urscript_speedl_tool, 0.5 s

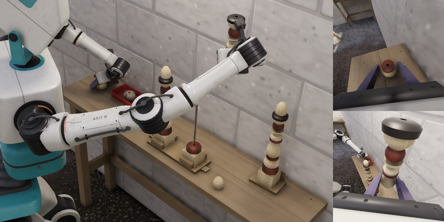R 210 783 1328, -7 60 80, 100 0 9, 48. L -272 1235 1894, -42 69 59, 82 1 58, 68. Base. Camera 1256, 1 59 81, 100 -2 0

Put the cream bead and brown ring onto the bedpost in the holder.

speedl(in_tool([0.000, 0.000, 0.000, 0.00, 0.00, 0.00]), a=5) # right
rq_move(180) # right
speedl(in_tool([-0.002, 0.000, 0.003, 0.00, 0.00, 0.00]), a=5) # left
rq_move(173) # left
set_base([0.000, 0.000, 0.000])
